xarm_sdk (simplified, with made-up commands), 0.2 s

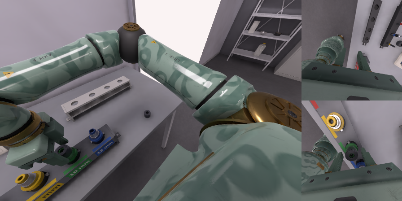R 407 52 991, 0 0 -100, 97 -25 0, 55. L 308 399 1052, 0 0 -100, 100 -6 0, 35. Base. Head -46 46. Camera 149 -58 1310, 49 -50 -72, -72 -70 0
right.set_servo_cartesian([406.9, 52.5, 991.0, 179.7, 0.1, 75.7])
right.set_gripper_position(426)
left.set_servo_cartesian([308.4, 399.3, 1052.3, -180.0, 0.1, 86.6])
left.set_gripper_position(274)
base.move(0.0, 0.0, 0.0)
head.move(-45.8, 45.8)

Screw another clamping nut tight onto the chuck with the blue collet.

right.set_servo_cartesian([406.7, 53.4, 1000.6, 179.7, 0.1, 75.5])
